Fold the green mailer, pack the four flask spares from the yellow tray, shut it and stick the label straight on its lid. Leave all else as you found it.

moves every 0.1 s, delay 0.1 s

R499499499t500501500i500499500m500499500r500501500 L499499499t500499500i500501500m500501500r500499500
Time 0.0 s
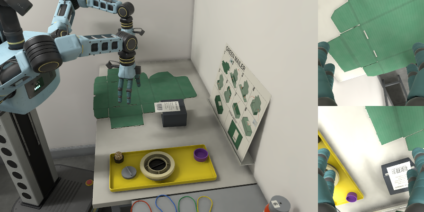C536 R466655496500600500524500597112t519434631i519566631m481566631r481434631e409589446 L455657599500600500476500403112t519566631i519434631m481434631r481566631e382593619

R499487499t500512500i500488500m500488500r500512500 L499487499t500488500i500512500m500512500r500488500
R498469499 L499468499
R498465499t500511500i500489500m500489500r500511500 L498464499t500489500i500511500m500511500r500489500
R497476499t500510499i500490499m500490499r500510499 L498476499t500489500i500511500m500511500r500489500
Rt500511500i500490500m500490500r500510500 Lt500489500i500511500m500511500r500489500
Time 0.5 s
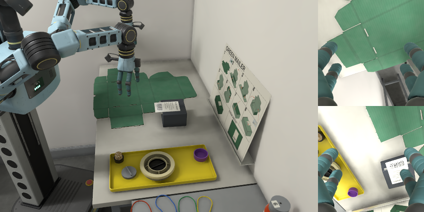C536 R466646496500600500524500597091t519447631i519554632m481554632r481446632e407587446 L455648599500600500476500403091t519553631i519446631m481446631r481554631e381592619

Rt500511500i500489500m500489500r500511500 Lt500497501i500506501m500506501r500494501
R500500500t500512500i500489500m500489500r500511500 Lt500486499i500523499m500523499r500477499
Rt500512500i500489500m500489500r500511500 L498499500t500499500i500502500m500502500r500498500
Rt500512500i500489500m500489500r500511500 Lt500486499i500520498m500520498r500480498
Rt500512500i500489500m500489500r500511500 Lt500504499i500494499m500494499r500506499
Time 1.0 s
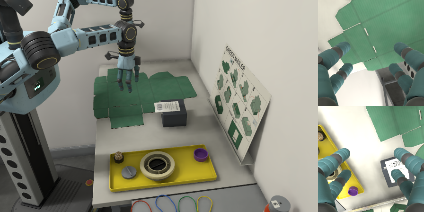C536 R466645496500600500524500597057t519465631i519538631m481538631r481462631e407586447 L455647599500600500476499403062t519540632i519462632m481462632r481538632e381591619

Rt500512500i500488500m500488500r500512500 Lr500506499
Rt500512500i500488500m500488500r500512500 Lt500507500
Rt500506500i500487500m500487500r500513500
R499498499t500505500i500494500m500494500r500506500 L499497499
R498494499i500494500m500494500r500506500e500495501 L499494499e501494500
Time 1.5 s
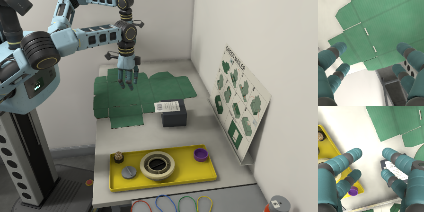C536 R466645496500600500524500597025t519480631i519522632m481522632r481478632e407586447 L455647599500600500476500403070t519544631i519458631m481458631r481542631e381591619

R498488499t500506498i500493497m500493497r500507497e500489501 L499489499i500499500m500499500e501489500
R498483499t500501500i500497500m500497500r500503500e501483501 L499483499e501483500
R499479499i500499500m500499500r500501500e501480501 L498478499e501479500
R499474499e501477501 L498473499e501476500
R499469499e500475502 L498469500e501474500
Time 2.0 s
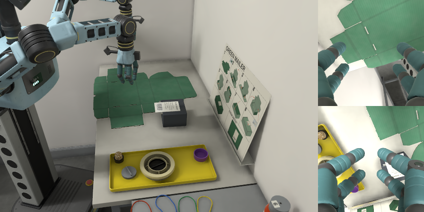C536 R466639496500600500524500597018t519483631i519517631m481517631r481483631e407581447 L455640599500600500476500403070t519544631i519457631m481457631r481543631e381586618

R498468499e500474502 L499468500e501474500
R498471499e500475502 L499471499e501474500
R498474499e501476502 L499474499e501475500
R499475499e501476502 L499475499e501476500
R499474499e501476501 L499474499e501476500
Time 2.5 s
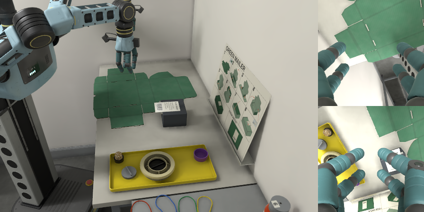C536 R466626496500600500524500597018t519483631i519517631m481517631r481483631e407569447 L455628599500600500476500403070t519544631i519457631m481457631r481543631e381574618

R498475499e501476501 L498474499e501475500
R498474499e501476501 L498474499e501475500
R498474499e501476502 L498473499e501475500
R498474499e501476502 L499474499e501476500
R498476500e501477502 L499475499e502476500
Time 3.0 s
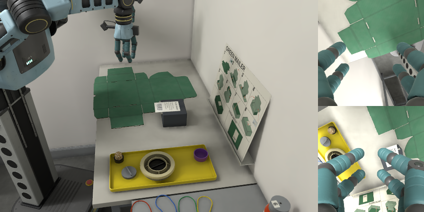C536 R466614496500600500524500597018t519483631i519517631m481517631r481483631e407558447 L455616599500600500476500403070t519544631i519457631m481457631r481543631e381563618

R499477499e501477501 L499476499e501476501
R499475499e501476501 L499475499e501476501
R498474499e501475501 L498474499e501475500
R498473499e501475501 L498473499e501475500
R498474499e501475501 L498473499e501474500
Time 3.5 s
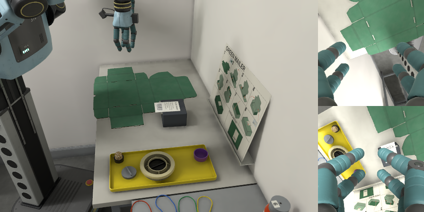C536 R466603496500600500524500597018t519483631i519517631m481517631r481483631e407546447 L455605599500600500476500403070t519544631i519457631m481457631r481543631e381552618

R498473499e501475502 L498473499e501474500
R498473499e501475502 L499473499e501474500
R499473499e501476502 L499473499e501475500
R499474499e501476502 L499474500e501475500
R498474499e501476502 L498474499e501476500
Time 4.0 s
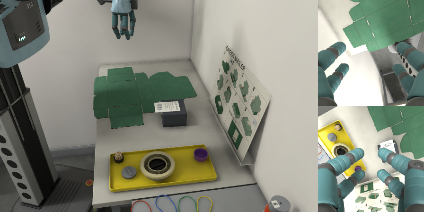C536 R466591496500600500524500597018t519483631i519517631m481517631r481483631e407535447 L455593599500600500476500403070t519544631i519457631m481457631r481543631e381540618

R498475499e501476501 L498475499e501476500
R498476499e501476501 L498476499e501476501
R498480499e502477501 L498479499e501476501
R498484499e502481501 L498484499e501480501
R498490499e501489501 L499489499e501487500
